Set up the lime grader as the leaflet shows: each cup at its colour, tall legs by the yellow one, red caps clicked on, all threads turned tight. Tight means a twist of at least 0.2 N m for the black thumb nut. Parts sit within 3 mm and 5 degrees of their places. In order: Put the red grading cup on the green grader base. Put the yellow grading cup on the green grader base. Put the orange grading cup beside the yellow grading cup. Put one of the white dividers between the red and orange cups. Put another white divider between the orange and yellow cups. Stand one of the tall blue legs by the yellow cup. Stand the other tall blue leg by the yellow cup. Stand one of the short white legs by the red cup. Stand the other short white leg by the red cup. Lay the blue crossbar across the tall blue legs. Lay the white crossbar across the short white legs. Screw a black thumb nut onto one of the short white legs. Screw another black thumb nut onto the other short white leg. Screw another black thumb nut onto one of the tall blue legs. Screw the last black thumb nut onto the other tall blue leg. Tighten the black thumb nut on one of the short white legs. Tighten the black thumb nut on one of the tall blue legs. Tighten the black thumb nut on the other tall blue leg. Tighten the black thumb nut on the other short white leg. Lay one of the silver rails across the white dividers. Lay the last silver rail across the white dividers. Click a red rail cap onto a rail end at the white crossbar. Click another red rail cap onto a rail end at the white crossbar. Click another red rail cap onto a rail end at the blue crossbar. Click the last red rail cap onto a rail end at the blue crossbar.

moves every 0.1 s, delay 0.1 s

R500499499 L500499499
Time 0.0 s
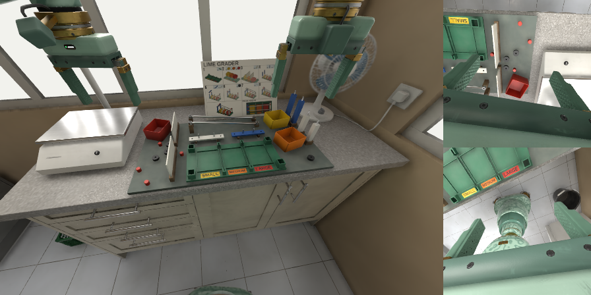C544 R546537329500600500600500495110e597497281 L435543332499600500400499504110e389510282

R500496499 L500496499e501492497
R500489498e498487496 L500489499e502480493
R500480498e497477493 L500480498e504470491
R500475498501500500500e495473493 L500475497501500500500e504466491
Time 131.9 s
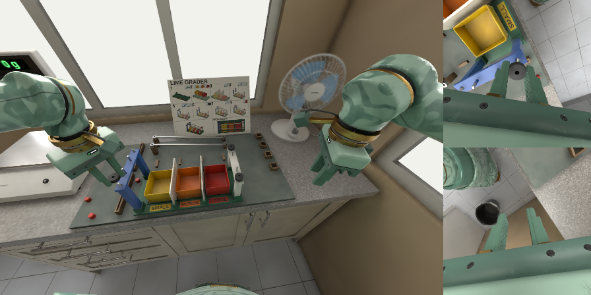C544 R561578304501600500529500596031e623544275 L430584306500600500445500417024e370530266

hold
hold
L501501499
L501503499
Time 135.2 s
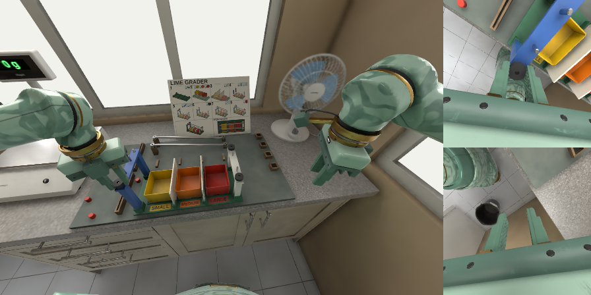C544 R561578304501600500529500596031e623544275 L430589306500600500591500541024e370540267

L501502500501557500500
L501502500501557499500
L500502500500556499500e501503500
L500502500500557500500
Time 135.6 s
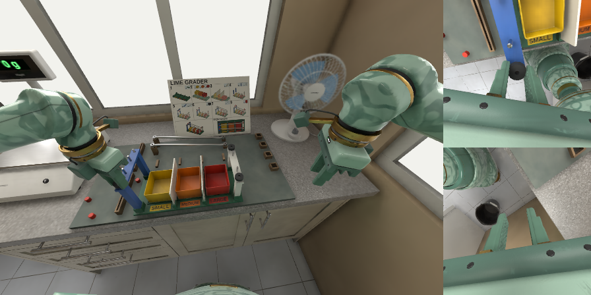C544 R561578304501600500529500596031e623544275 L431589306500600500592500461024e370543267

L500502499501556500500
L500502499501550500500
L500502500500541500500
L500502500500524500500
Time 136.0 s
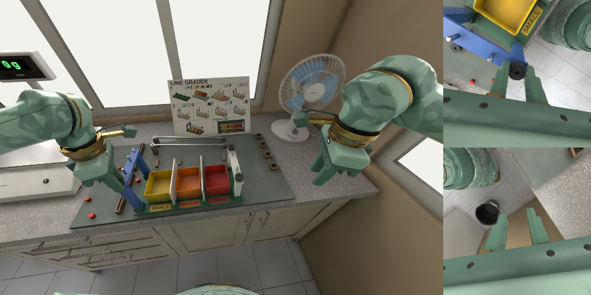C544 R561579304501600500529500596031e623544275 L430589305500600500537500407024e370545267

L500502500500509500500
hold
hold
L500502500500501500510
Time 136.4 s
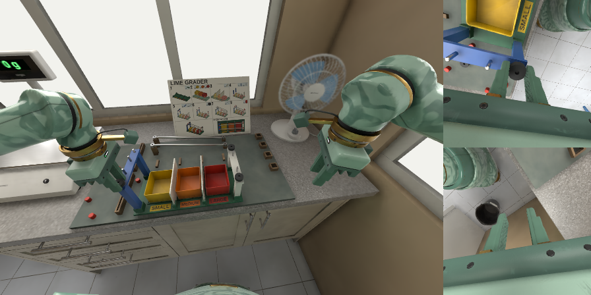C544 R561579304501600500529500596031e623544275 L431589306500600500517500401024e370545268

L500502500500501500507
hold
hold
L500494499
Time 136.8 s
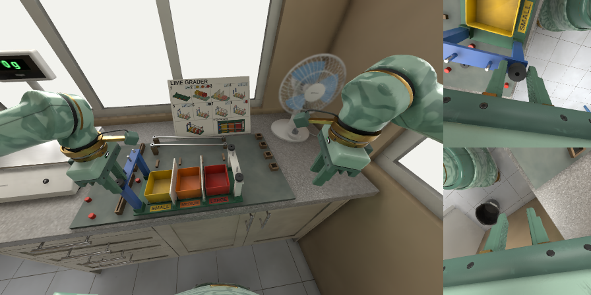C544 R561578304501600500529500596031e623544274 L431590305500600499516499401031e370546267

L500484499
L498477502500493500507
L494474507500481500500
L489480512500468500500
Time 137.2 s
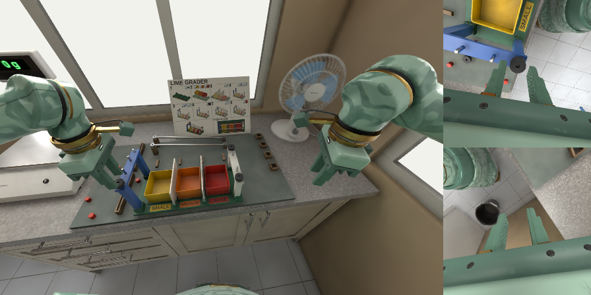C544 R561578304501600500529500596031e623544275 L430583306500600500523500403038e370543268

L485491515500457500500
L483499517499451500500
L482500518500449501500
L482501518500449501500
